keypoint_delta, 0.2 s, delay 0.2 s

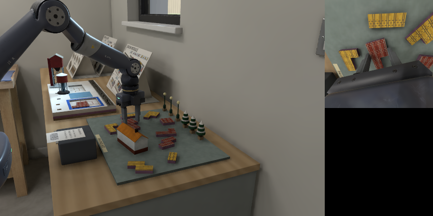R -123 422 1050, 0 100 -1, 76 0 65, 51. Base. Camera 452, 0 33 94, 100 -1 0

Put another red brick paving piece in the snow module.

R490474505504501507495500498 B500500500
